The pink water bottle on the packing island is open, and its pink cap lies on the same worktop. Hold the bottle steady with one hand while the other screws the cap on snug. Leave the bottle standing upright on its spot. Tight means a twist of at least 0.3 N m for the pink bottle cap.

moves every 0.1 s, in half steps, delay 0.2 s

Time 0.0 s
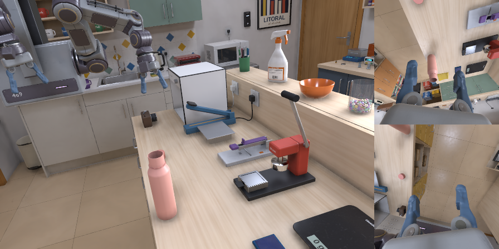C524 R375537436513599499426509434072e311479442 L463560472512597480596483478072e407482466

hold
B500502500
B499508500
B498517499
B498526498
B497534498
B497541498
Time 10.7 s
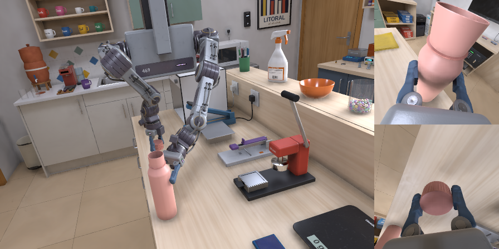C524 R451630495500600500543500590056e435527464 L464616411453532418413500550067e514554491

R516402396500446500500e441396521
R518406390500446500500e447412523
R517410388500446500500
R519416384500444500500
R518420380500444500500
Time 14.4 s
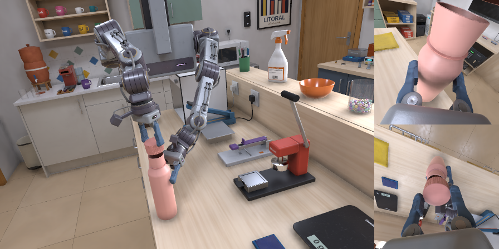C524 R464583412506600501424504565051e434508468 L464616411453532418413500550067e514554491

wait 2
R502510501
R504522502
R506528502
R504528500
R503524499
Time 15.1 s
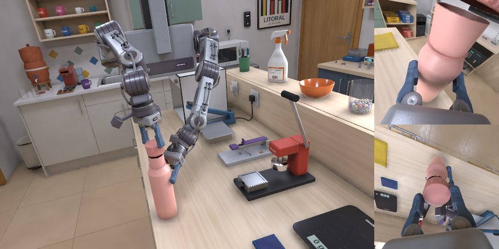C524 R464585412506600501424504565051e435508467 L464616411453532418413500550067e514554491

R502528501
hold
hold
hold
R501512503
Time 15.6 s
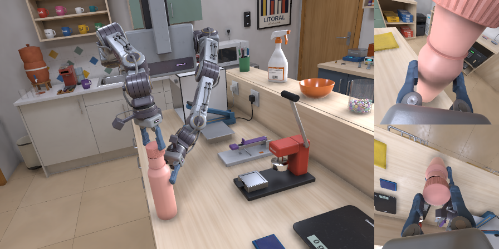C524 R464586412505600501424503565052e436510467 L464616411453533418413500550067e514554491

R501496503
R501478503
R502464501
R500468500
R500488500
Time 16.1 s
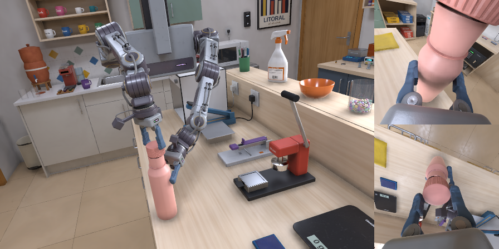C524 R464585412506600501424504565051e435509467 L464616411453532418413500550067e514554491

R499504502
R500510500
hold
hold
hold
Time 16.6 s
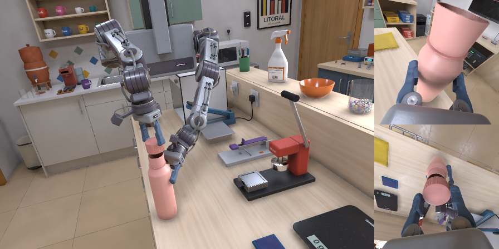C524 R464583412506600501424504565051e435507468 L464616411453532418413500550067e514554491

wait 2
R497508497
R494514493
R494520493
R495522496
R498522499
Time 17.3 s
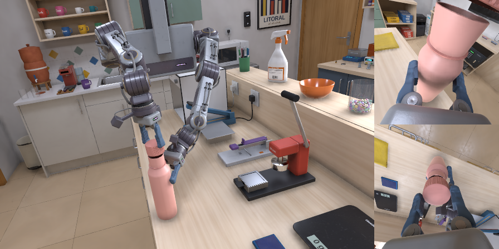C524 R464584411506600501424504565051e435509468 L464616411453532418413500550067e514554491

R500520500
hold
hold
hold
R500502500
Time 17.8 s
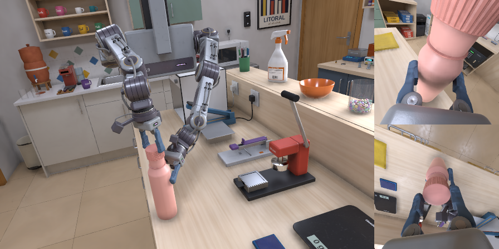C524 R464588411506600501424504565051e435511467 L464616411453532418413500550067e514554491

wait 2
R500516500
R500530500
R500534500
R500528500
hold
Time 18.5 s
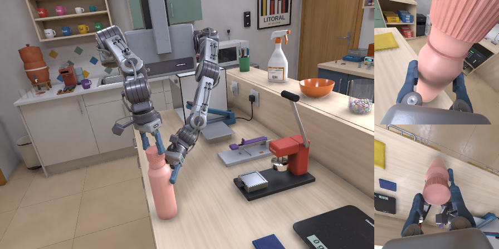C524 R464589411506600501424504565051e435513466 L464616411453532418413500550067e514554491

R500512500500500500490
R498514506504500502490
R497516507503500503490
R496516509505500504490
R496516509
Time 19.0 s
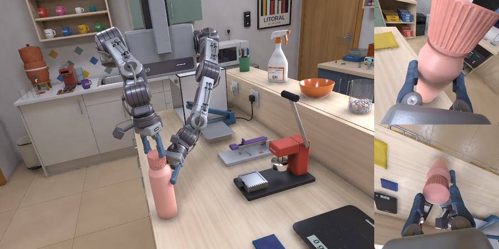C524 R464592410509600499424507564049e435513466 L464616411453533418413498550067e514554491

hold
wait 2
R495516511508502508525
hold
hold
R498518510506500507500
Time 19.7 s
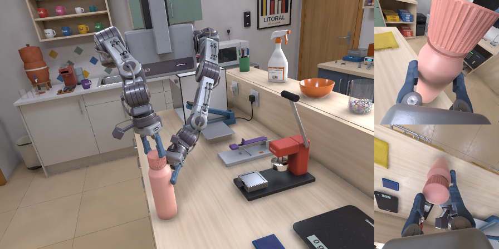C524 R464592410510600498424509564047e434513466 L464616411453532418413498549067e514555491

hold
R502516505
hold
hold
R500506500501500503500
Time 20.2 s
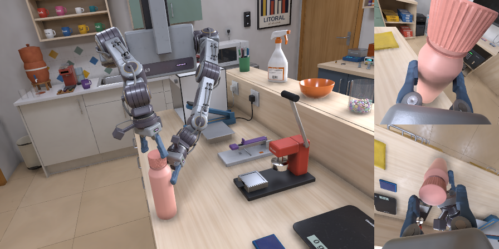C524 R464593411507600500424506565072e435514466 L464616411453532418413499550067e514555491

R498520506503500508500
R499534508503500514500
R499540508504500517500
R500534506503500514500
R500522504502500510500
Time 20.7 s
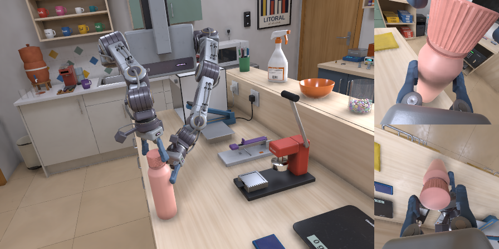C524 R464596412503600502424501565072e437517466 L464616411453532418413500550067e514554491

hold
hold
hold
hold
hold
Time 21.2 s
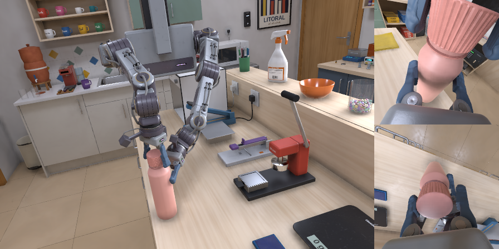C524 R464600412497600503424496565072e441522467 L464616412453532418413500550067e514554491

R499504502500500500460
R499504502500500500460
R499502502500500500460
hold
R497502501500500500460
R497502501500500500490
R497502501500500500490
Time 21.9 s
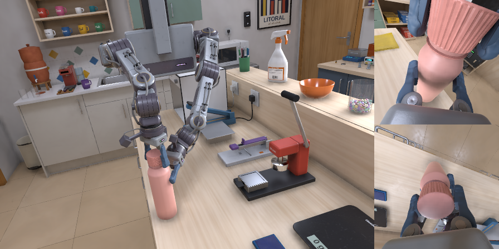C524 R464600412497600503424496565064e441522467 L464616412453532418413501550067e514554491

R497502501500500500490
R497502501502500501490
hold
hold
hold
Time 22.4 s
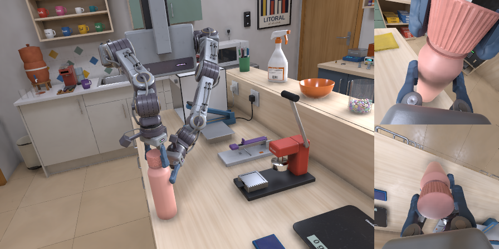C524 R464600412497600503424496565061e441522467 L464616412453532418413501550067e514554491

R497502503500500500500
hold
hold
hold
hold
hold
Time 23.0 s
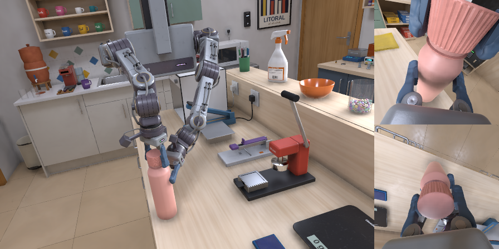C524 R464600412497600503424496565060e441522467 L464616412453532418413501550067e514554491

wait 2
R499506502
R500510500502502501500
R500512500502518501500
R500512500500538500500e503528499
R502512501500570500500e503530499
R502512501500598500500e505538498
R501512498500624500500e504540502
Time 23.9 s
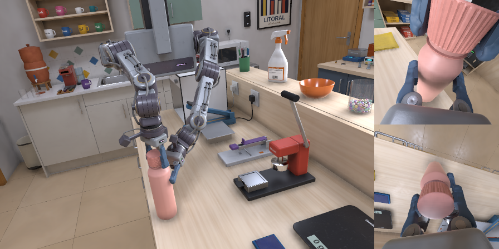C524 R464600412497600503432495573060e441524467 L464616412453533418414500550067e514554491

R501512498500640500500e505544504
R501512498498648499500e508546506
R501512498498652499500e512548507
R499512497498652499500e509544508
R499510497498654499500
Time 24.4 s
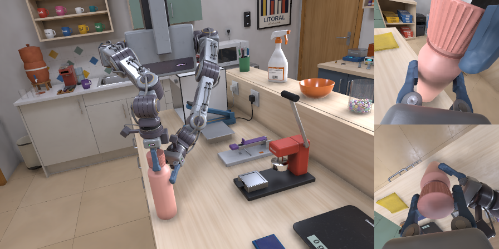C524 R465600411500600505510495599060e442531467 L464616412453533418414500550067e514554491

R497510497498654499500e503520503 L501500498
R497510497498654499500e497508501
R495510496498654499500e500508500
R495510496498654499500e496502500
R494510498498654499500e500504500
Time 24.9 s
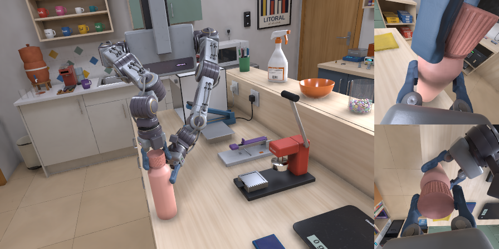C524 R464601411503600502590496543060e444536468 L464616412453532418414501550067e514554491

R494508498498654499500e500502500
R496508498498654499500e503506503
R496508500497654501500e506504502
R496508500497652501500e504506506
R495508502499652502500e504502502
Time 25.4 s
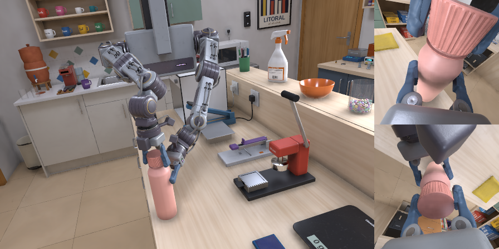C524 R464601411504600498583496444060e444536468 L464616412453532418414501550067e514554491

R497508503499652502500
R497508503499652502500
R497508503499638502500e506502500
R497506503499620502500
R498506504499598502500
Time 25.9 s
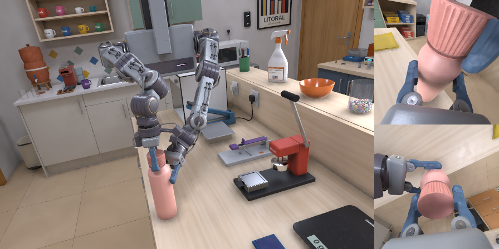C524 R463601411501600496506496400060e445536469 L464616412453532418413500550067e514554491

R498506504499578502500
R498506504499560502500
R497506503499544502500
R497506501499530502500
hold
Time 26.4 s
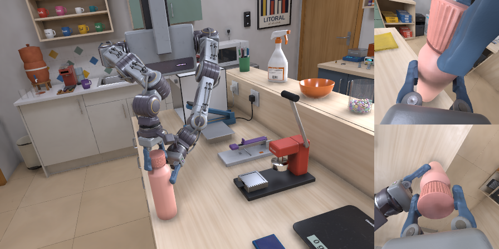C524 R463601411498600497445496417060e446536469 L464616411452532419414500551067e514554491

R497506501
hold
hold
R497506501499504502512 L500500500500496500510
hold
hold
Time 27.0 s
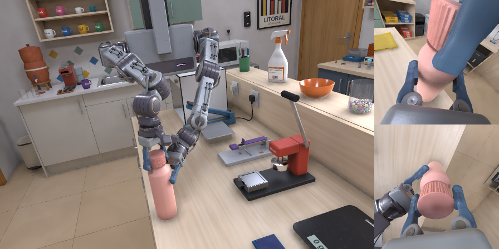C524 R463601411497600497436496423060e446536469 L464616411452533419414500551067e514554491

hold
hold
R500500500500502500500
R500496500 L501500503
R500482500e498482495 L506496511
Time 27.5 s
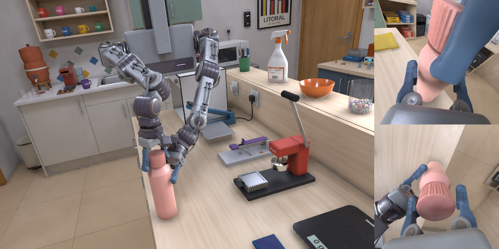C524 R463602412497600497435495424072e446537469 L464616411453532418413500550072e514554491

R496462498e492464492 L514490523
R488432493499500497500 L526480541
R476410485 L536472559
R454408470498500495500 L542462570
R433420459496500494500 L543456573
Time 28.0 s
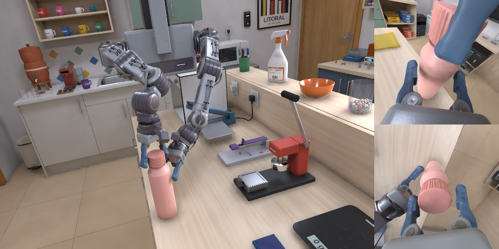C524 R462597411497600496434495425072e445533468 L466615414453533418413500550072e517550489

R423444452493500495500 L540456565
R422466454492500494500 L535458556
R435484459493500497500 L527464544
R449492467493500497500 L519470532
R465496479 L511480520
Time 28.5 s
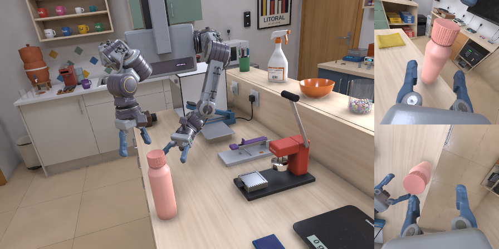C524 R451583404501600493434495425072e438524465 L473607428453533418413500550072e525535486

hold
R493500495
hold
hold
hold
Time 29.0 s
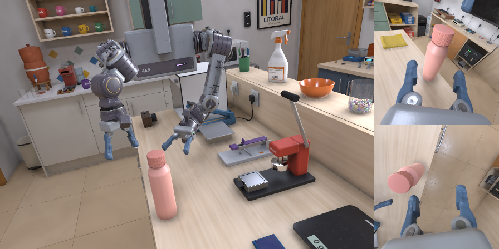C524 R444582400502600490434494425072e433524464 L476603432453533418413500550072e526530486

hold
hold
hold
hold
hold
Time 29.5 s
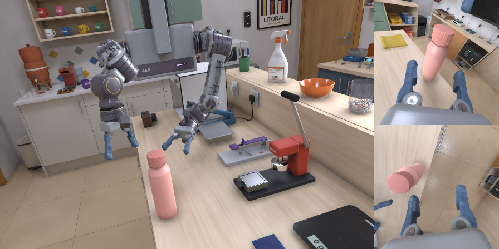C524 R444582400502599490434494425072e434524464 L476603432453533418413500550072e526530486

hold
hold
hold
hold
hold
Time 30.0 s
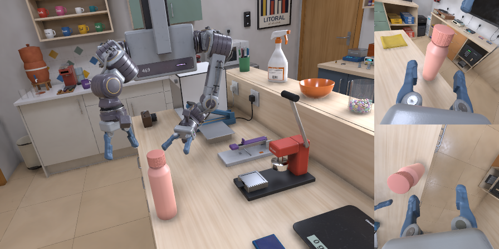C524 R444582400502599490434494425072e434524464 L476603432453533418413500550072e526530486

done
